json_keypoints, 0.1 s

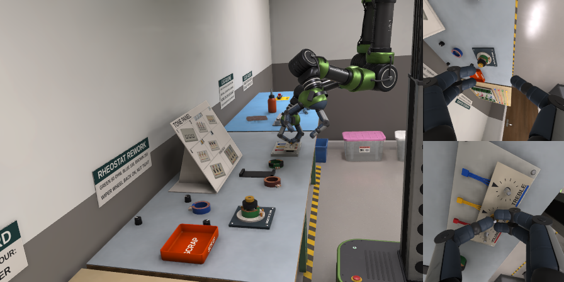R 442 35 36, 0 0 -100, -88 -47 0, 0, tips 0 -9 129, 12 9 131, -12 7 130. L 344 557 229, 31 39 -87, -94 24 -23, 56, tips 0 37 134, 12 -36 136, -12 -36 136. Base. Camera 227 1777 572, 32 -91 -28, -95 -30 -9
{"right": {"points": [441.9, 35.0, 155.6, 450.6, 39.7, 35.6, 433.0, 30.3, 35.6], "thumb": [0.0, -8.6, 129.0], "index": [11.5, 9.4, 131.3], "middle": [-11.5, 7.0, 130.2]}, "left": {"points": [307.3, 510.4, 333.5, 308.8, 566.3, 220.7, 380.2, 548.0, 238.1], "thumb": [0.0, 36.9, 134.4], "index": [11.5, -35.8, 135.6], "middle": [-11.5, -36.1, 136.2]}, "base": [0.0, 0.0, 0.000]}

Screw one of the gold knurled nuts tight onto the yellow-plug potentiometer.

{"right": {"points": [441.7, 34.6, 151.6, 450.4, 39.2, 31.5, 432.8, 29.8, 31.6], "thumb": [0.0, -3.5, 126.0], "index": [11.5, 5.3, 129.1], "middle": [-11.5, 5.2, 129.5]}, "left": {"points": [307.2, 510.6, 333.4, 309.0, 566.4, 220.7, 379.8, 548.3, 237.8], "thumb": [0.0, 36.3, 134.3], "index": [11.5, -35.7, 135.7], "middle": [-11.5, -36.0, 136.2]}, "base": [-0.2, -0.2, 0.000]}
